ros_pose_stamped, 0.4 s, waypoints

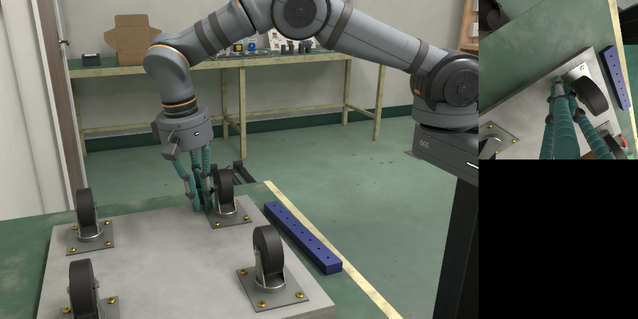R 612 -115 826, -16 -4 -99, -96 -25 16, 14. Base. Camera 754 651 1215, -26 -90 -36, -96 29 -2
pose: {position: {x: 0.6116, y: -0.1153, z: 0.8262}, orientation: {x: 0.788, y: -0.610, z: -0.049, w: 0.065}}
gripper: {position: 0.0143}
base: {forward: 0.0000, left: 0.0000, turn_left: 0.000}

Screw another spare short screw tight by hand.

pose: {position: {x: 0.6111, y: -0.1223, z: 0.8262}, orientation: {x: 0.512, y: -0.855, z: -0.069, w: 0.040}}
gripper: {position: 0.0004}
base: {forward: 0.0000, left: -0.0001, turn_left: 0.000}
